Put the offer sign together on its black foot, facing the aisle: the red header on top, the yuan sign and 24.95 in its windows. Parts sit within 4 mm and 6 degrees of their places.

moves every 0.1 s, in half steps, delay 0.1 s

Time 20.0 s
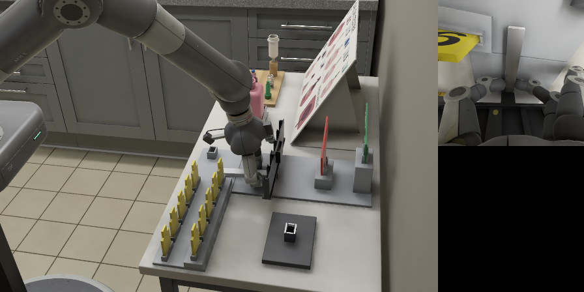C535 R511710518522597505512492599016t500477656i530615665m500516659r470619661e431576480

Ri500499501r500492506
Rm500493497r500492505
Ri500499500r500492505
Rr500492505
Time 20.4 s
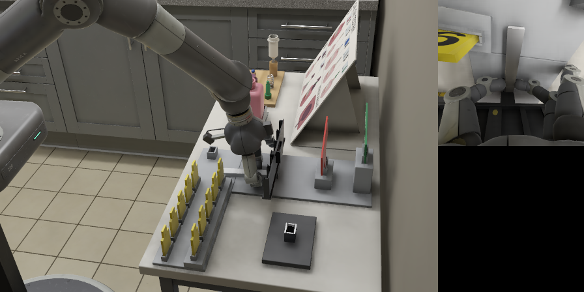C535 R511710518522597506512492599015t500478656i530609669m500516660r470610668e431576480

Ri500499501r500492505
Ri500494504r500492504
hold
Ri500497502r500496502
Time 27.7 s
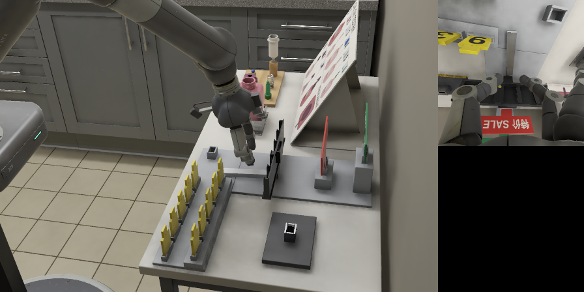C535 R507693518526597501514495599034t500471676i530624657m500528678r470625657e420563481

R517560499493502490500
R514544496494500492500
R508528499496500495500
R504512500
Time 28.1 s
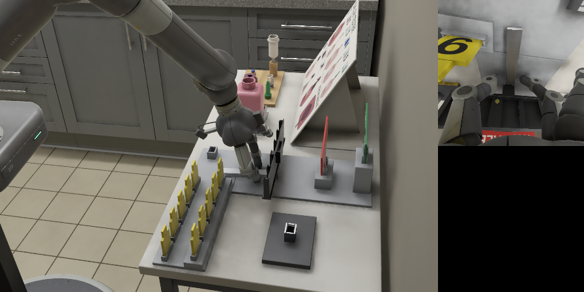C535 R510705518532595496514500599033t500472675i530624657m500528678r470625657e426568490

R504512498t500499501
Rt500499502
Rm500502501
R500510500t500487499m500514495
R495496502t500488490m500506482
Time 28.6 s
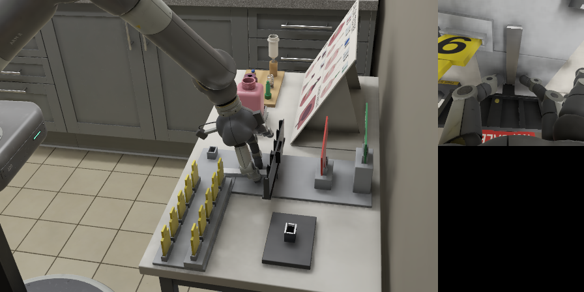C535 R510705518532595495515501599033t500472676i530624657m500528678r470625657e426568491

R487478501501500502500t500492484
R486466502501500508500t500498484m500496488
R484472503505500515500t500504490m500494497
R493488503504500514500m500495499
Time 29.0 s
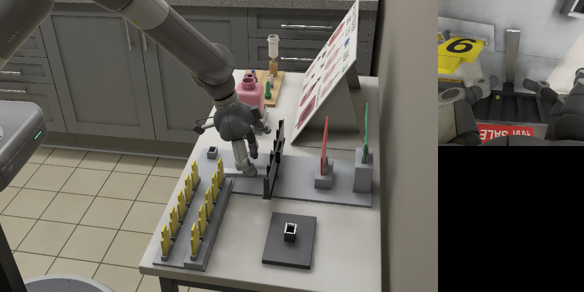C535 R508701518530595495515501599045t500464663i530624657m500533661r470625657e424566490

R498496501t500503499m500496500
Rt500500503m500499500
Rt500499503i500497503m500490496r500498501
Rt500503500i500501500m500499500r500500499
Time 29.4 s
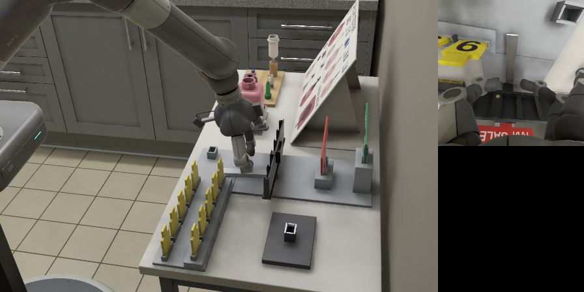C535 R507699519524597496515500599036t500468658i530624657m500527660r470625657e424567487

Rr500501499
Ri500501499
hold
hold
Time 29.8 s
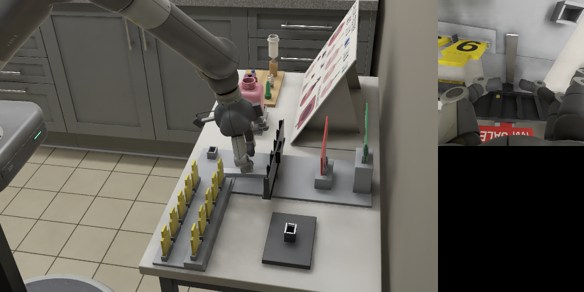C535 R507699519524597496515500599032t500471658i530624658m500526660r470625656e424567487

R513524499503500507500i500502498
R523546497504500514500
R522548495503500512500
R511532500501500506500
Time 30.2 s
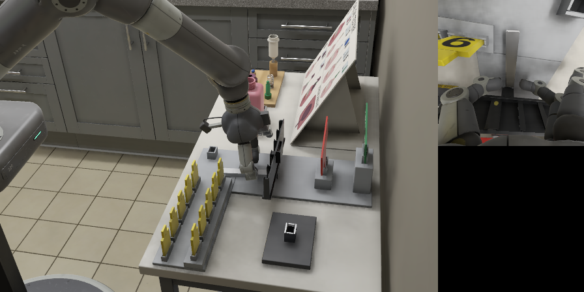C535 R510706518518598498515499599032t500471658i530623659m500526660r470625657e429572485

R503520501
R502516499501500502500i500503497
hold
hold
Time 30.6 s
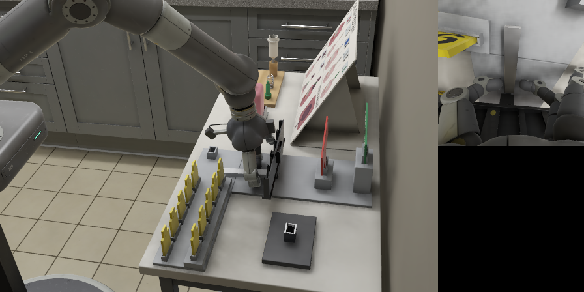C535 R511710518515599498515499599031t500471657i530623659m500526659r470625657e433578485

Rt500500501
Rm500501501
Rt500504501i500502498m500497501
Rm500496501
Rt500504500m500495500
Rt500503500m500495500
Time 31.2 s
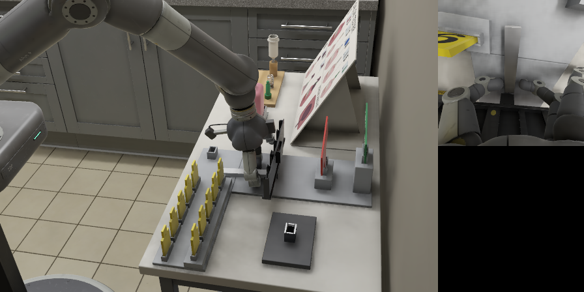C535 R511710518515599498515499599027t500474658i530622660m500524660r470625657e433578484

Rt500503500m500495500
Rm500496500
Rt500503500m500496500
Rt500499500m500499500
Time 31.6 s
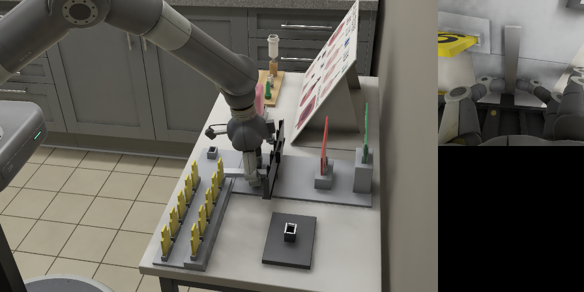C535 R511710518515599498515499599018t500477657i530621660m500518660r470625657e433578484

Rt500501499i500502498m500496498r500497503
Rt500503498i500498502m500492496r500493506
Rt500505497i500494505m500490495r500493506
Rt500505498i500492506r500492506
Rt500507498i500492506m500490496r500492506
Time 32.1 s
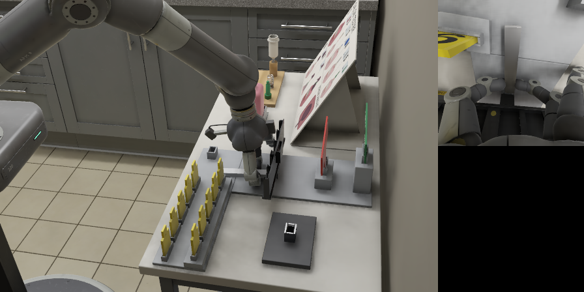C535 R511710518515599498515499599015t500478656i530619662m500516659r470619662e433578484

Ri500493505r500492506
Ri500492505r500492505
Ri500492505m500489495r500492505
R499496498i500492505r500492505
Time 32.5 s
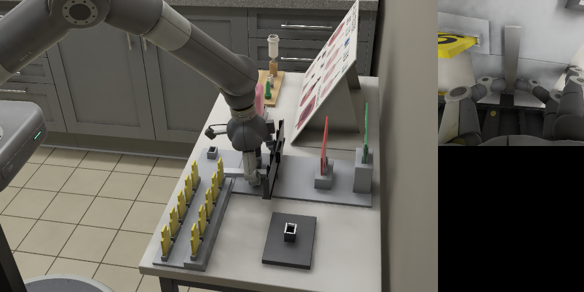C535 R510710518515599499515499599015t500479657i530613666m500516659r470610668e433578484

R499490498i500492505r500492505
R497484499i500492505
R496480500i500492505
R496480500
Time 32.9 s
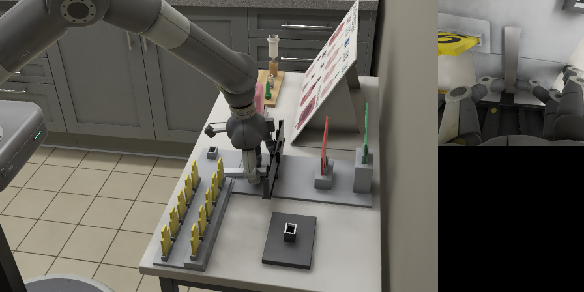C535 R510708518515599499515499599015t500478657i530608670m500516659r470601674e432577484

R496482500
R494480501t500505498i500497502m500491496
R494478501t500503499i500498501m500494498
R492476501i500499500m500495498
